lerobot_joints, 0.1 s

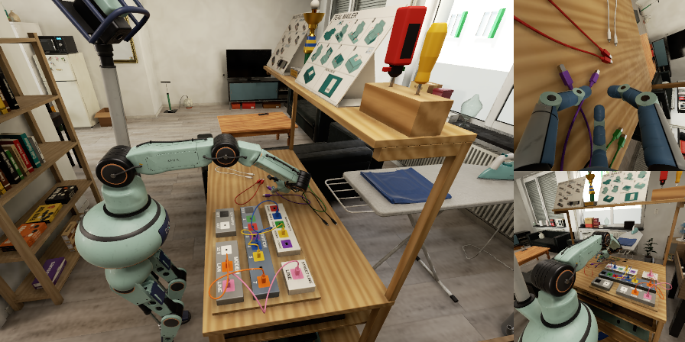R joints 0 74 46 54 81 -65, 622 199 892, -20 79 -57, 77 49 41, 29, tips 0 -22 146, 20 11 146, -20 11 146. Torso joints 316. Base. Camera 351 -819 1580, 14 85 -50, 99 -16 0
{"j1.pos": 0.0, "j2.pos": 74.1, "j3.pos": 45.7, "j4.pos": 53.5, "j5.pos": 80.8, "j6.pos": -65.5, "grip.pos": 21, "thumb_x.pos": 0.0, "thumb_y.pos": -22.4, "thumb_z.pos": 146.5, "index_x.pos": 19.8, "index_y.pos": 11.2, "index_z.pos": 146.4, "middle_x.pos": -19.6, "middle_y.pos": 11.1, "middle_z.pos": 146.3, "t1.pos": 315.7, "forward.pos": 0.0, "left.pos": 0.0, "turn_left.pos": 0.0}

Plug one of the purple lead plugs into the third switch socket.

{"j1.pos": -0.1, "j2.pos": 74.4, "j3.pos": 45.8, "j4.pos": 53.9, "j5.pos": 80.7, "j6.pos": -66.1, "grip.pos": 21, "thumb_x.pos": 0.0, "thumb_y.pos": -22.1, "thumb_z.pos": 146.3, "index_x.pos": 19.3, "index_y.pos": 11.5, "index_z.pos": 146.5, "middle_x.pos": -19.1, "middle_y.pos": 11.5, "middle_z.pos": 146.4, "t1.pos": 315.8, "forward.pos": 0.2, "left.pos": 0.0, "turn_left.pos": 0.0}
